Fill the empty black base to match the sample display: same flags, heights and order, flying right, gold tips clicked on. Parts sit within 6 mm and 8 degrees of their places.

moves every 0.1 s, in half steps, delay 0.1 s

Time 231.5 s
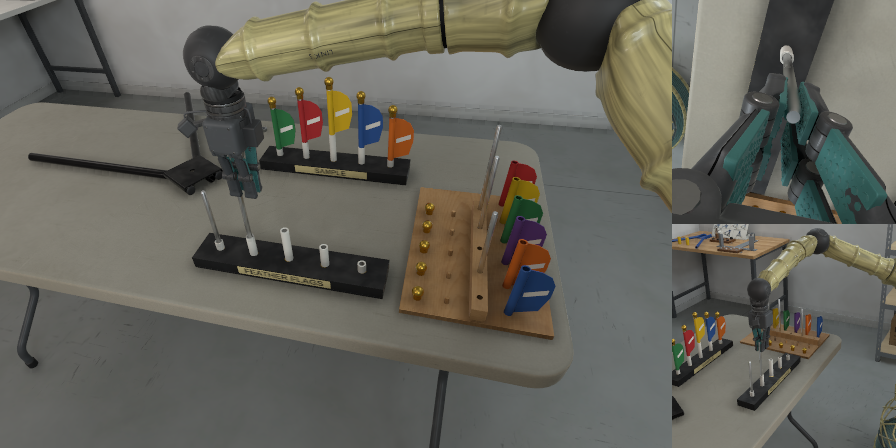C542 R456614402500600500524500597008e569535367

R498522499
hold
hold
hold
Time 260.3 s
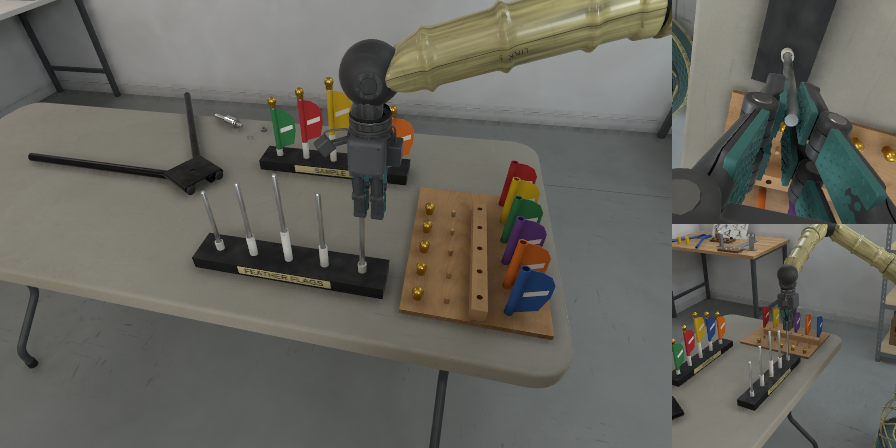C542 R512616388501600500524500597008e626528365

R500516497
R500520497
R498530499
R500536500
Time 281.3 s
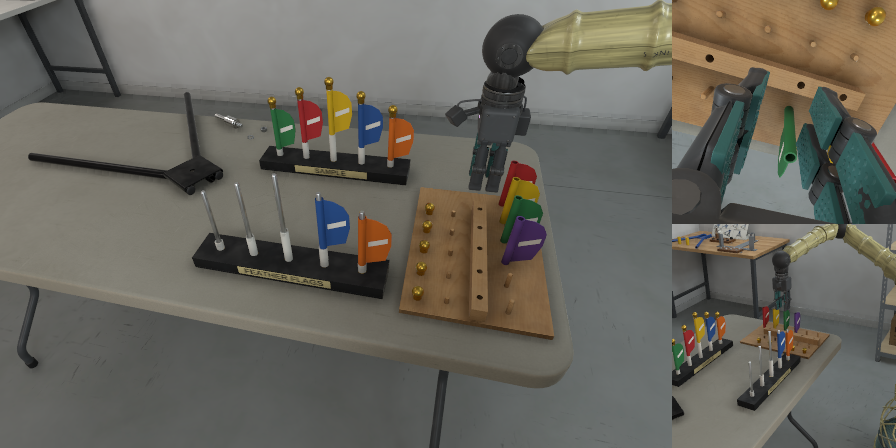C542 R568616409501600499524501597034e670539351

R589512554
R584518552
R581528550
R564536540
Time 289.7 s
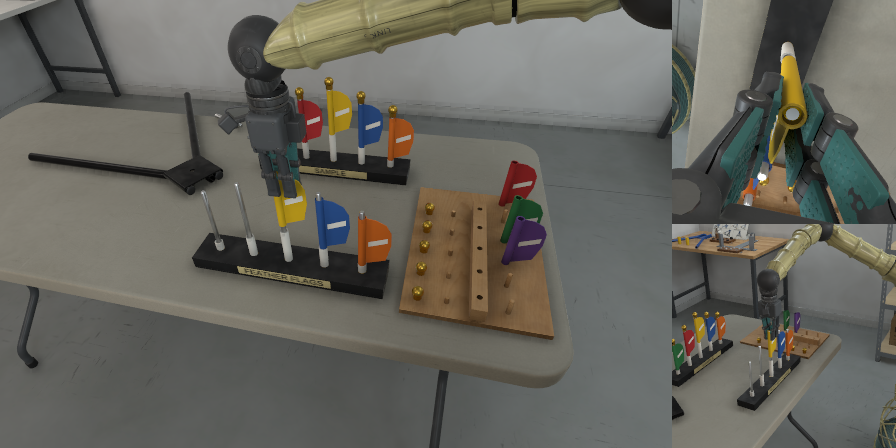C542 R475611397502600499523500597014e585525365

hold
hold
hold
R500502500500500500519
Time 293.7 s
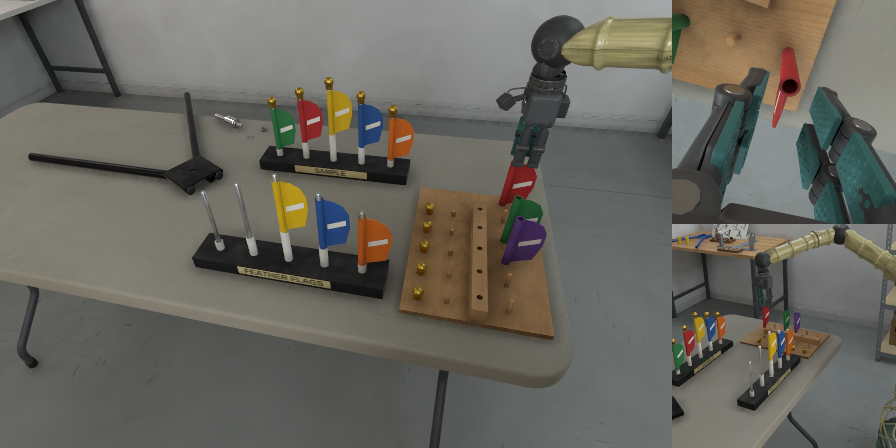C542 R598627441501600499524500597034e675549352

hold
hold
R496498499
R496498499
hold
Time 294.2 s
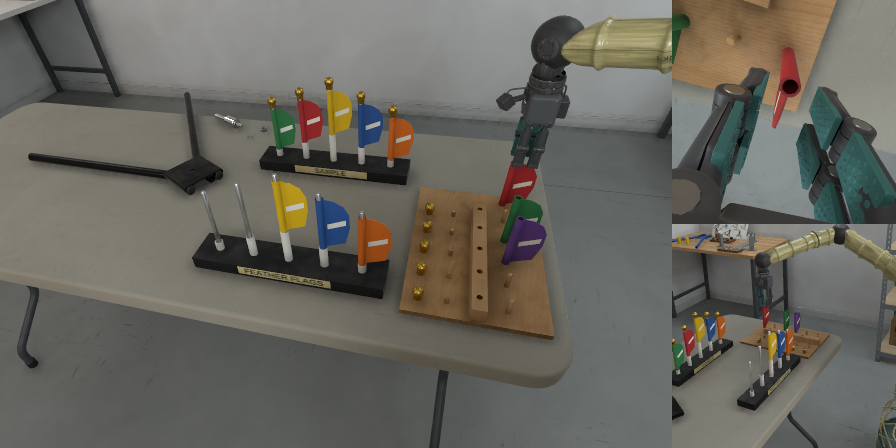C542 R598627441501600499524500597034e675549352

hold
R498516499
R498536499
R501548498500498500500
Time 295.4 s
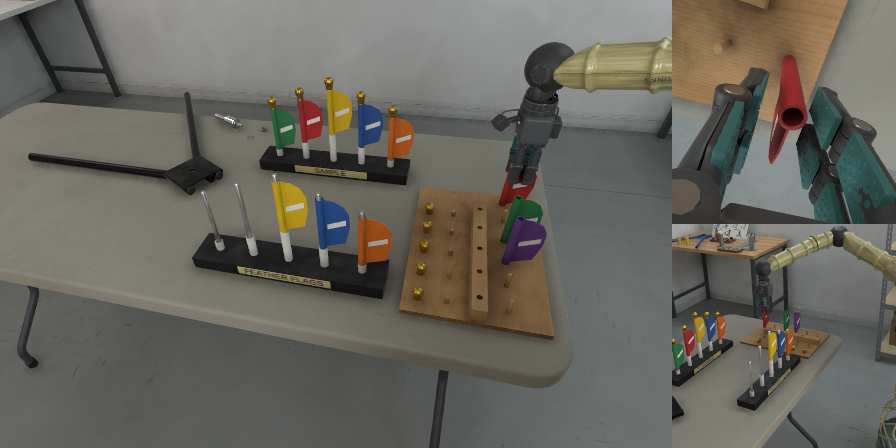C542 R598638441501600499523500597034e674552353

hold
hold
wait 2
R498488499
R498470499
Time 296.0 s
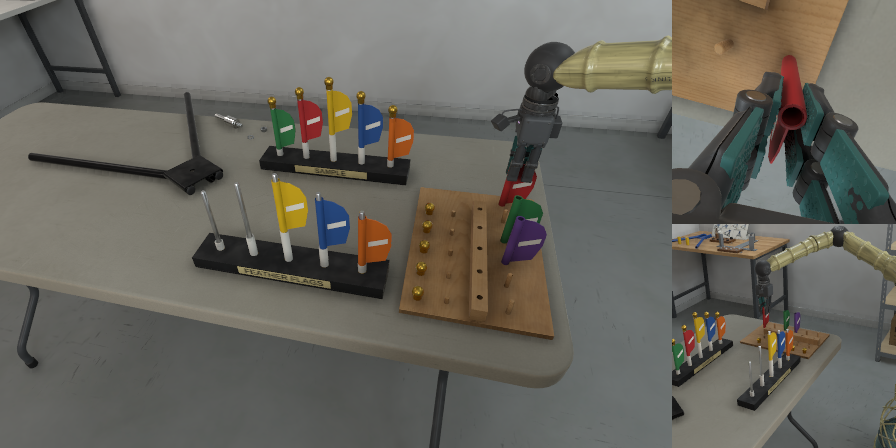C542 R598638441501600499523500597014e674552353

R498442499
R498416499
R494400498
R486392495
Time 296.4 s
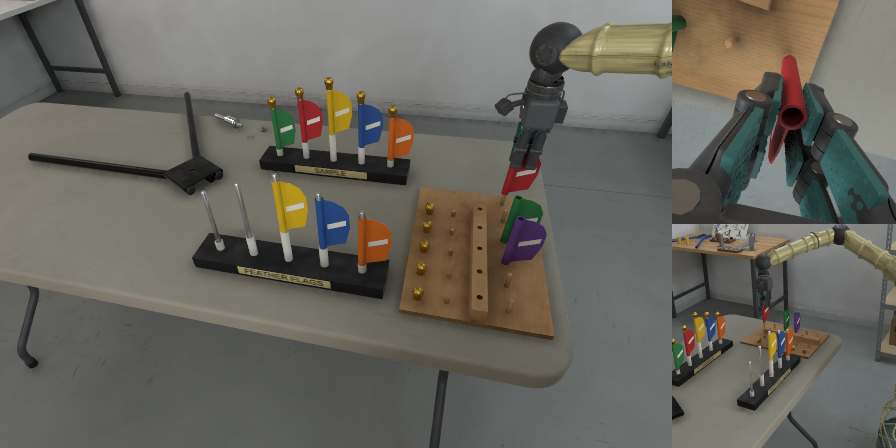C542 R598627441500600500523500597014e675549352

R467396489
R441410483
R416432477
R400456474
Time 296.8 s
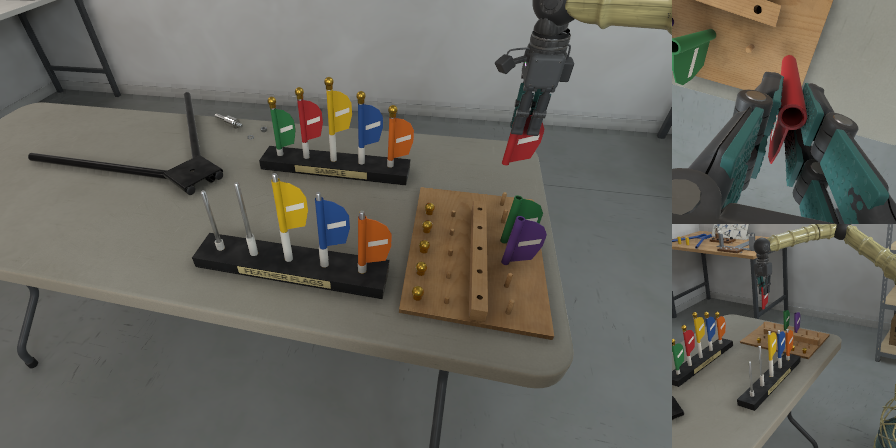C542 R591605439501600500523500597014e671540351

R393470470
R392478469
R390480468
R392480469500502500500
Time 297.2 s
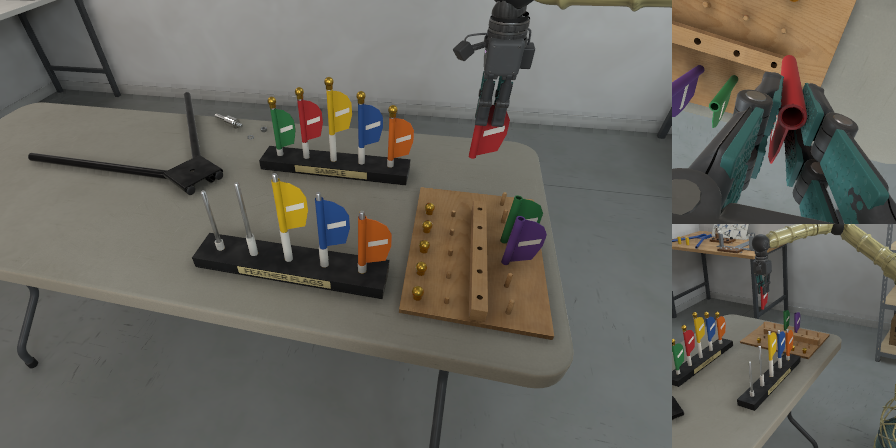C542 R569598433502600499523500597014e658532354

R392480469
R393480470
R393480470
R393480470
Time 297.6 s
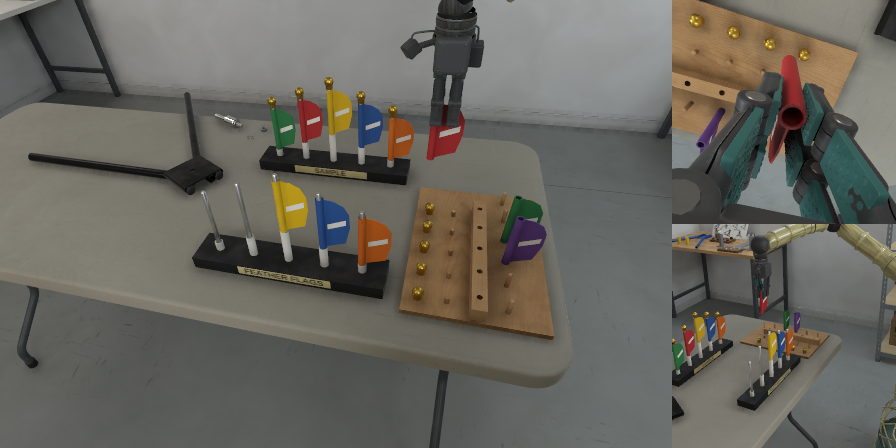C542 R546594427502600499524500597014e642525358

R390480468
R390480468500500500500
R393480470
R393480470
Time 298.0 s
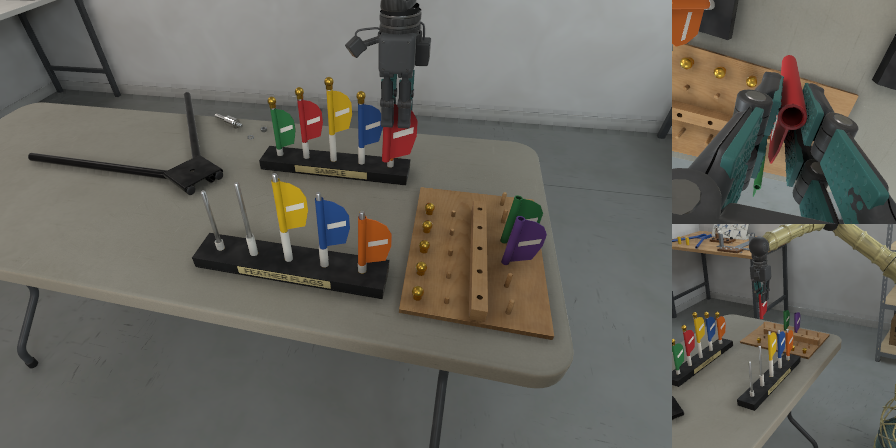C542 R523590420502600499524500597014e624520360

R393480470
R392480469
R392480469500500500500
R393480470
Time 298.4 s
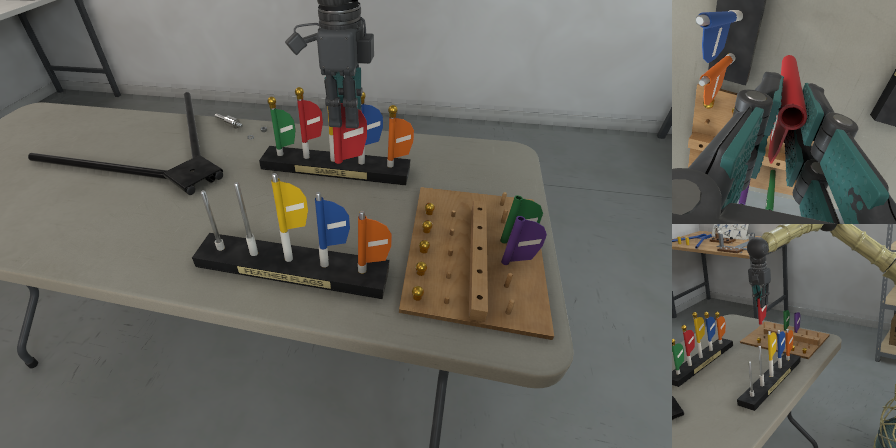C542 R500585414503600499524500597014e605517361

R393482470
R392482469
R392482469
R394484469
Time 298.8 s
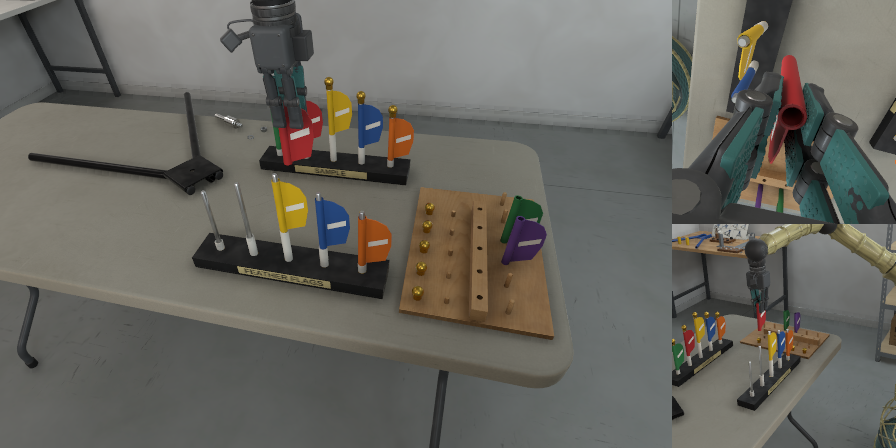C542 R477581408503600499524500597014e584516359

R410492475
R441506483
R468512491
hold
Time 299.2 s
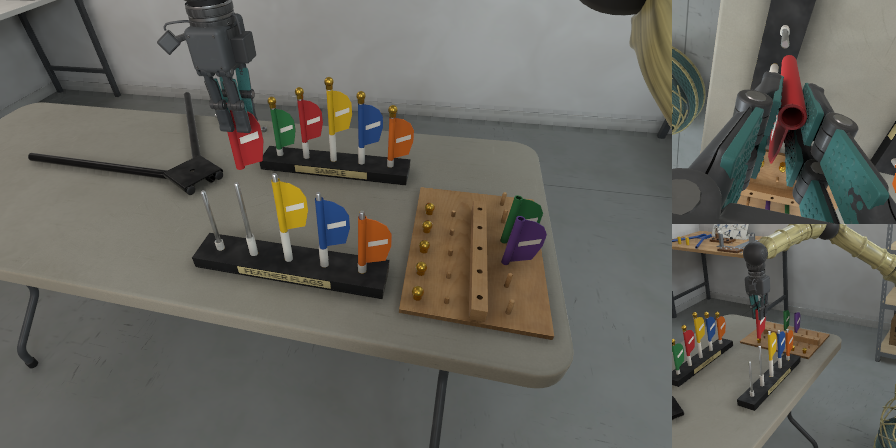C542 R458580403503600499524500597014e567518357

R498500499500500500500
hold
hold
hold
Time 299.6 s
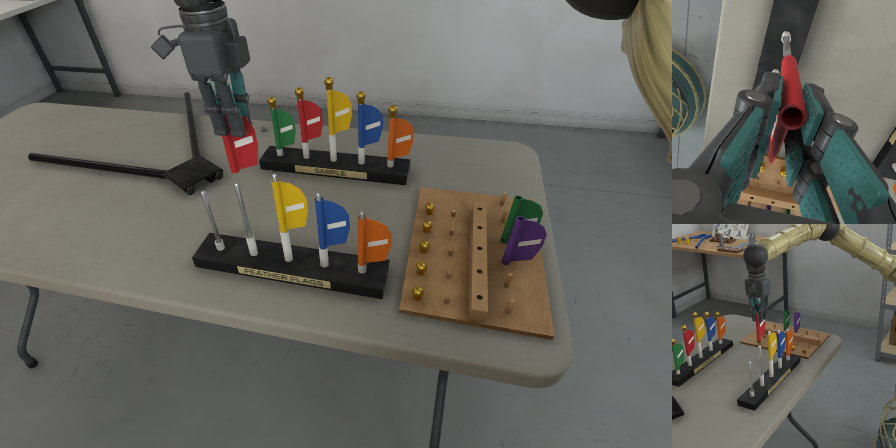C542 R456581402503600499524500597014e565519357

hold
R503500500
hold
hold
hold
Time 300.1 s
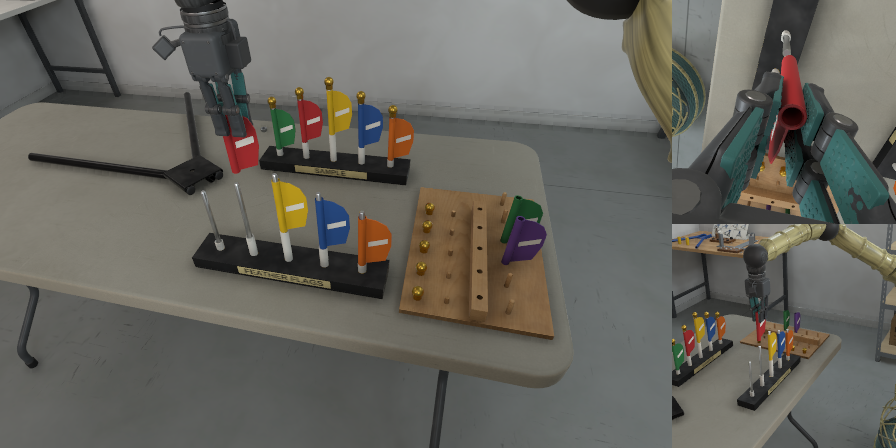C542 R457581403503600499524500597014e566519357

R494512498500498500500
R491524495500496500500
R493532496
R498534499
R501548498
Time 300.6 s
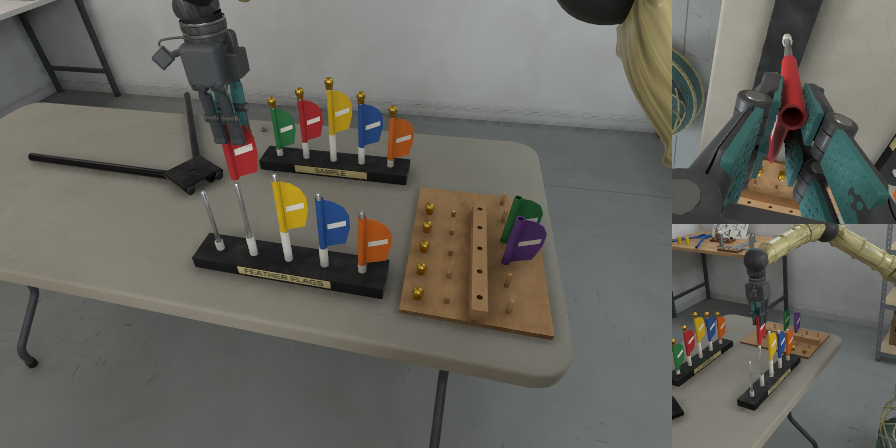C542 R456585402503600499522500597014e565520357

R501564498
R500582500
R500596500e498528517
R502598501
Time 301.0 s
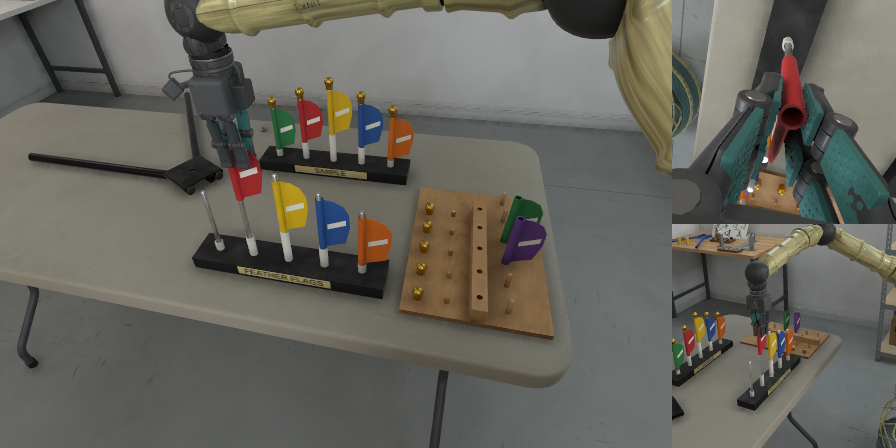C542 R456599402503600499522500597014e565525360

R501592498
R501572498
R500546500
R500520500
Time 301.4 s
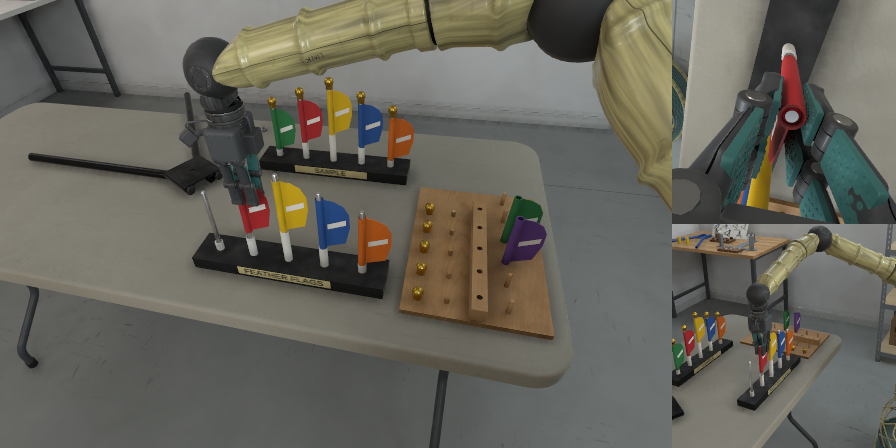C542 R456618402503600499522500597014e564532364

hold
hold
hold
R500502500500500500519
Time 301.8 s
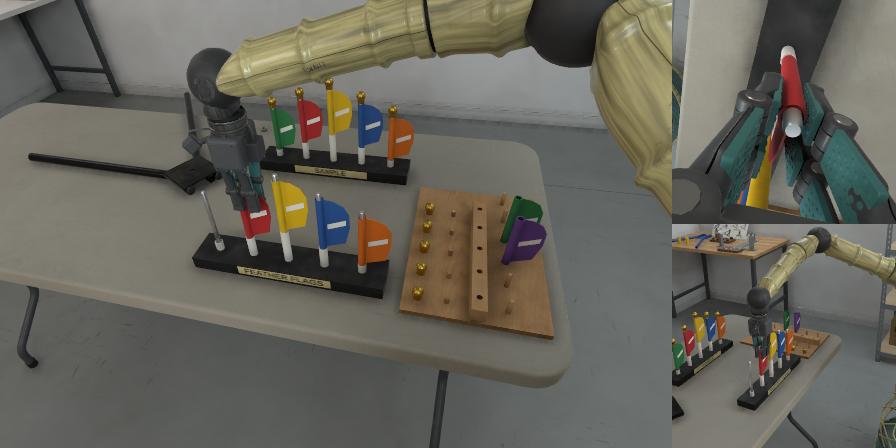C542 R456620402503600499522500597014e564533365

R500498500
R500490500
R498476499
R500454497
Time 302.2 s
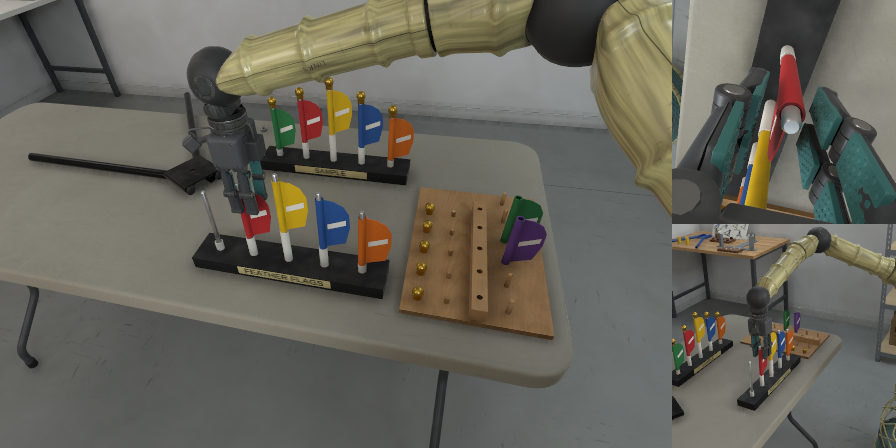C542 R456619402503600499522500597033e564533365

R501436498
R510416501
R523406501
R548414502
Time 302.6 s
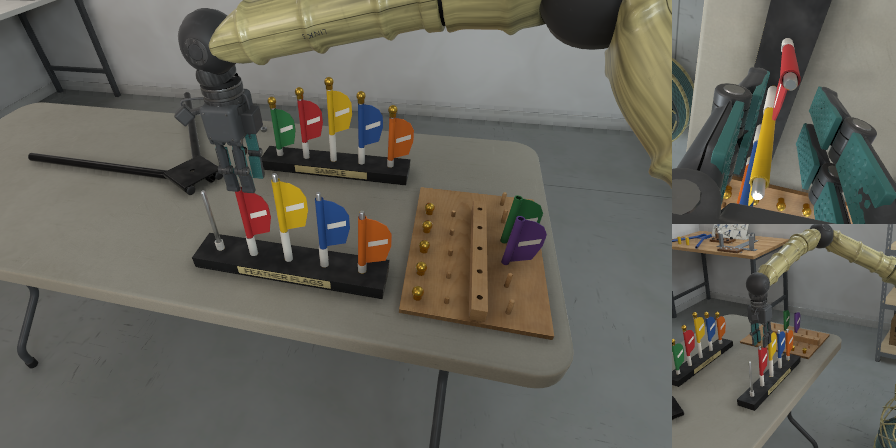C542 R457604402503600499522500597034e566527362

R574436504500500500500e572456491
R595466506
R604488506
R607502508
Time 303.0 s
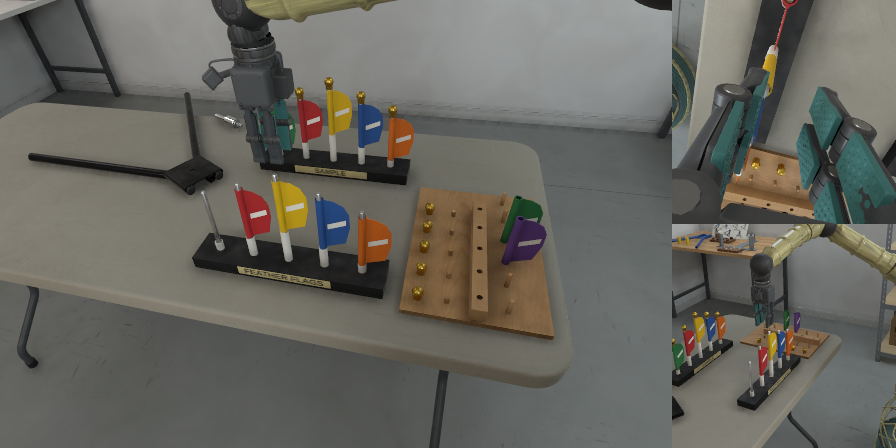C542 R474593403502600500522500597034e581519361

R608506507500502500500
R608508507
R610510505
R608512507
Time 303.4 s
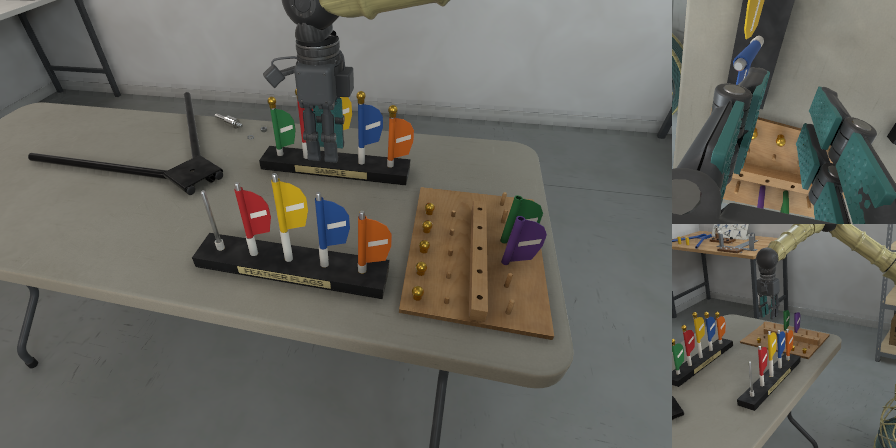C542 R497594404501600500523499597034e604517361

R605514507
R605516507
R607520506
R605520507
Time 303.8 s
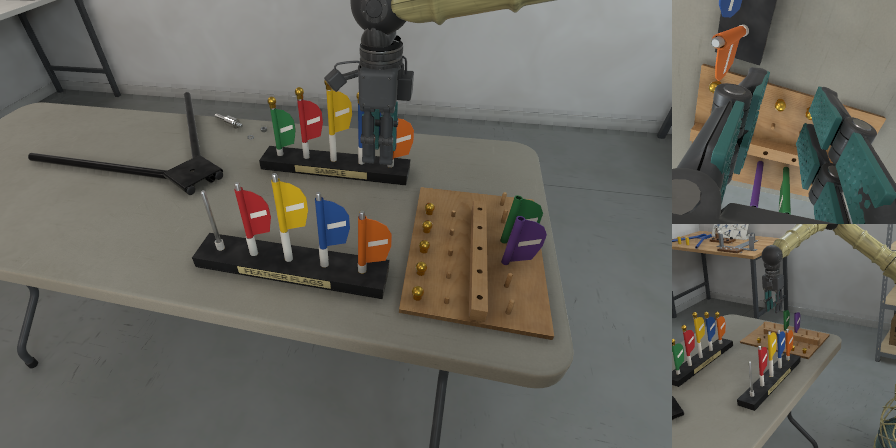C542 R520597406501600500523499597034e625519360

R605524507
R604526506
R604530506500502500500
R603530507
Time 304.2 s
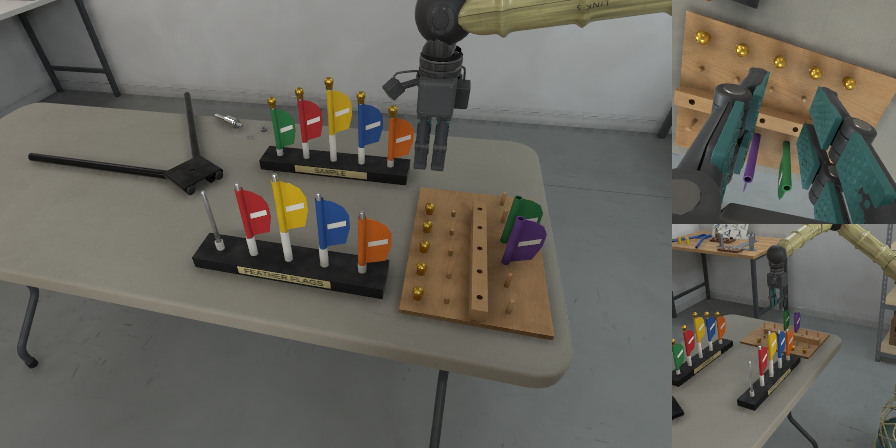C542 R542603407501600500523500597034e646524356

R603532507
R601534506498500499500
R600536505
R600536505
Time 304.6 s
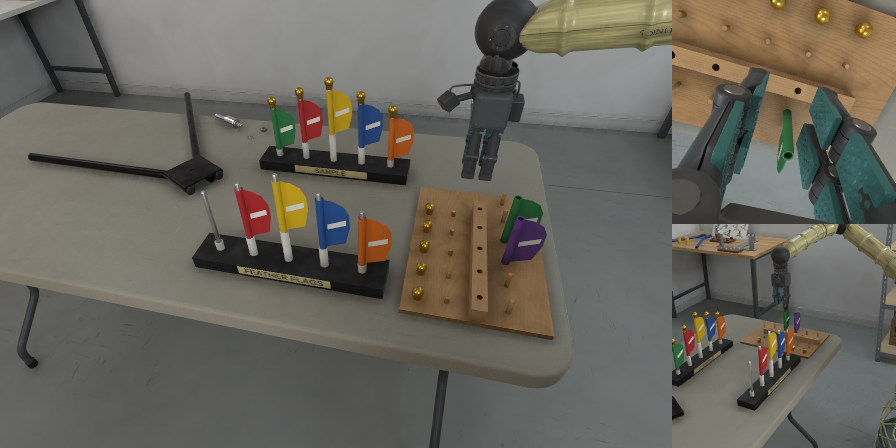C542 R564610408500600500524500597034e665533351

R598538506
R594546505
R581550504
R553548504
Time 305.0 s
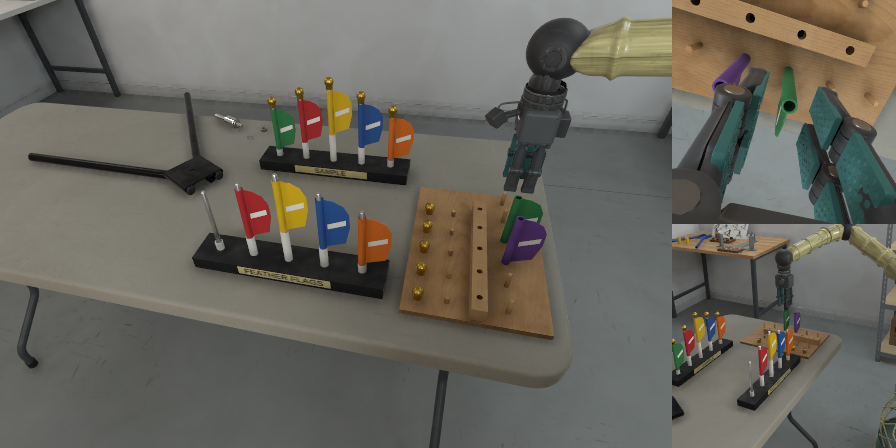C542 R585620409500600500524500597034e682545344

R523540501
R504522498
R498506499
hold
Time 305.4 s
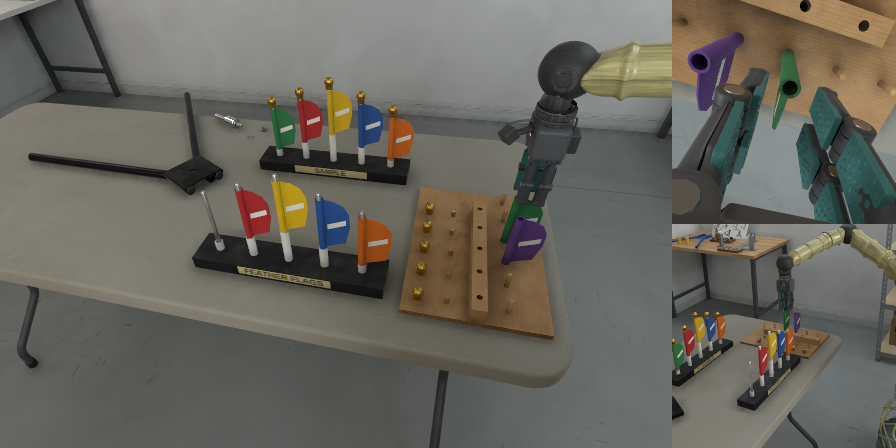C542 R590627410501600499524500597034e687551342

hold
R500518500
R498536499500498500500
R498546499
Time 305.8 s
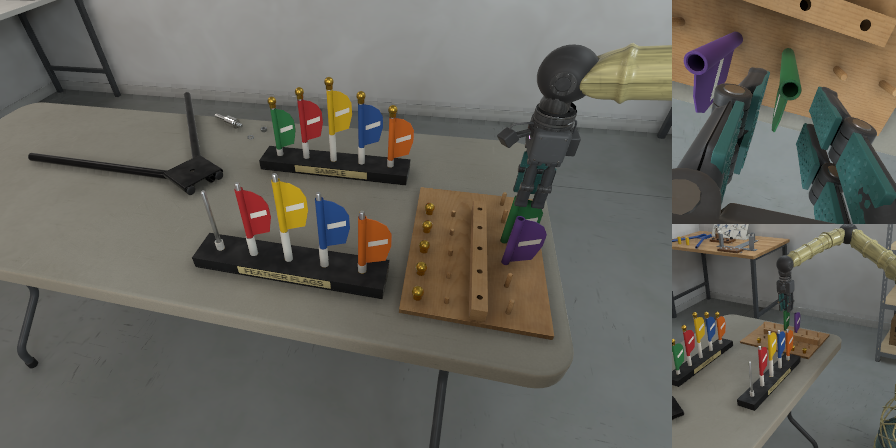C542 R590629410501600499524500597034e687551342

R498544499
R498530499502500501500
R500514500
hold
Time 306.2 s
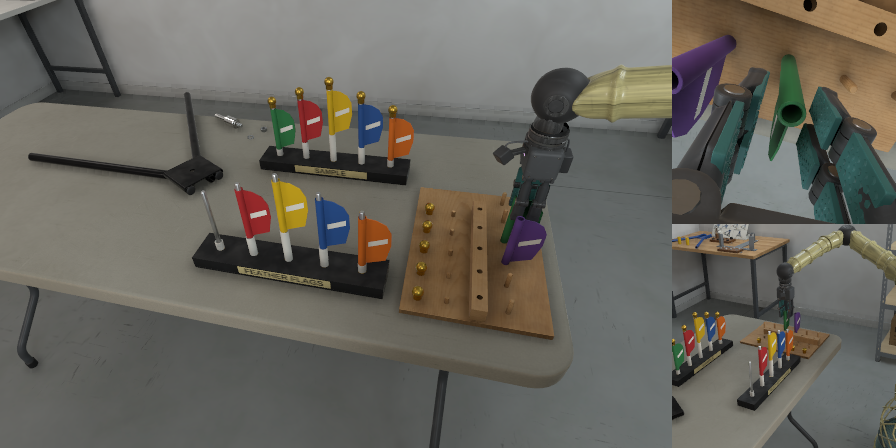C542 R590637410500600500523500597034e686553344

R498500499
R498500499500500500466
hold
hold
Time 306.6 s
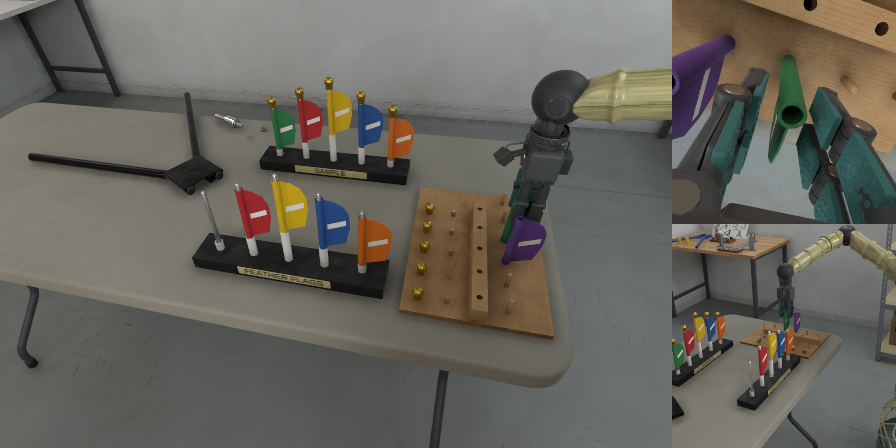C542 R590638410500600500523500597030e687553344

R498498499
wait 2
R498496499
R498480499
R498458499
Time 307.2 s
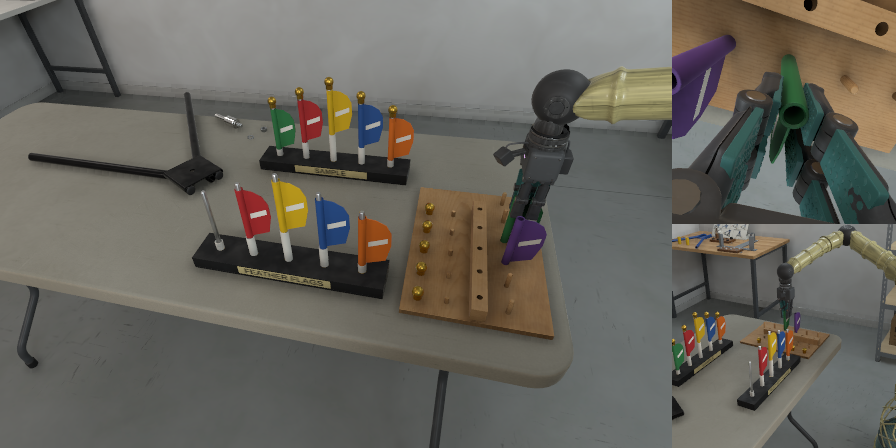C542 R590637410500600500523500597014e687553344

R498428499
R497406500
R490396499
R480396499
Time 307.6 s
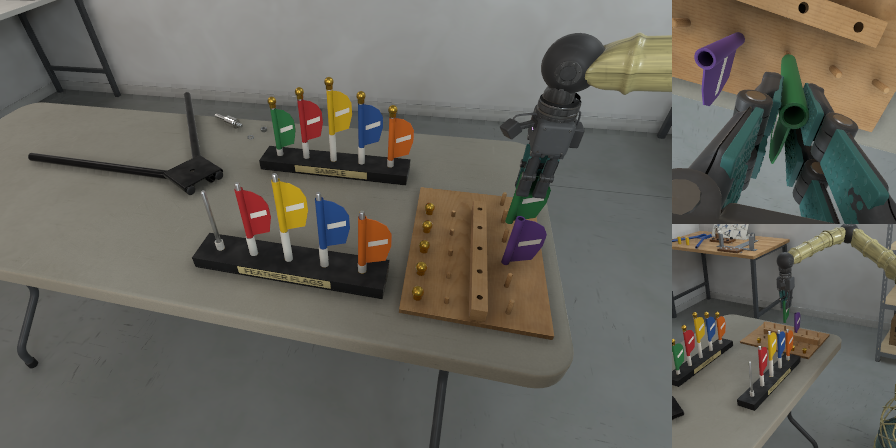C542 R590621410500600500523500597014e688550341

R456402499
R433418497
R415438497
R402456497
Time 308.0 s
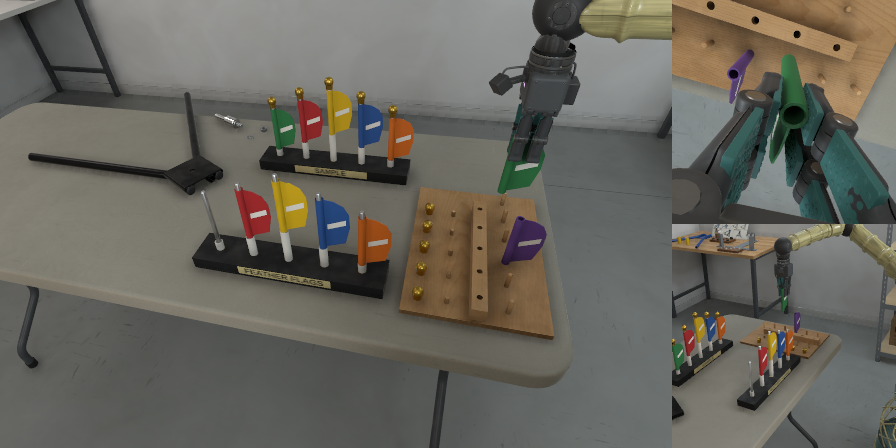C542 R579602410501600500523500597014e681539343

R394466497500500500500
R391472497
R391474497500500500500
R394476497
